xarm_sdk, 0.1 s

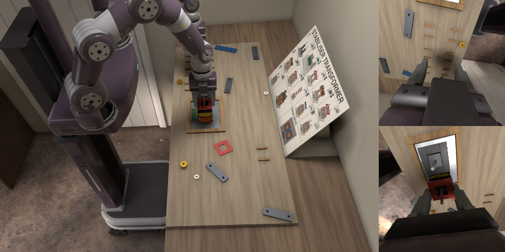R 396 -35 134, 0 -10 -100, 100 1 0, 55. L 363 227 169, 0 -1 -100, -100 2 0, 68. Base. Camera 428 -837 1007, -8 62 -78, 100 1 -9
right.set_servo_cartesian([396.1, -34.7, 134.3, -179.9, 5.7, 90.5])
right.set_gripper_position(496)
left.set_servo_cartesian([363.5, 227.2, 169.4, 179.8, -0.3, -90.9])
left.set_gripper_position(611)
base.move(0.0, 0.0, 0.0)

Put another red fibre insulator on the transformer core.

right.set_servo_cartesian([395.7, -35.9, 127.5, -179.8, 5.7, 91.0])
right.set_gripper_position(407)
left.set_servo_cartesian([363.4, 227.3, 169.4, 179.8, -0.3, -90.9])
base.move(0.1, 0.0, 0.0)
